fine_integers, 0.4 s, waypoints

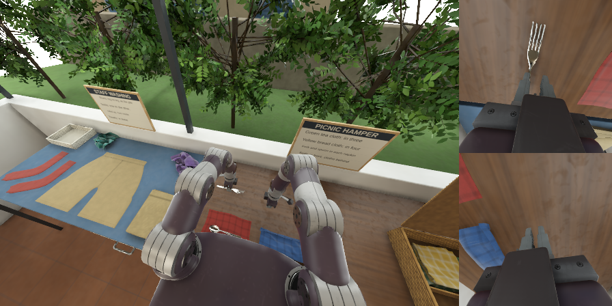R 452 -111 64, 1 0 -100, 100 -3 1, 13. L 508 150 48, 0 0 -100, -100 1 0, 24. Base. Head 15 48. Camera 20 21 959, 64 17 -75, 26 -97 0
45215,-11142,6422,22477,21881,85,1272,50786,14976,4756,22072,-22342,-36,2431,0,0,0,2618,8389

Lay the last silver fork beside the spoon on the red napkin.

45240,-11128,6403,22485,21890,73,1272,52323,15246,2659,22116,-22383,35,2431,0,2,2,2615,8389
